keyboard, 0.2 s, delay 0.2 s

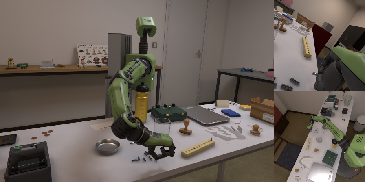R 122 421 684, 30 95 13, 93 -32 17, 0, tips 18 36 106, 19 53 108, 7 44 68, -10 41 60. Base. Camera 1196, 1 24 97, 100 -4 0

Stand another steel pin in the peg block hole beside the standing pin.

> d40 r6 w13 k8 q7 l5 index 0 -1 -1
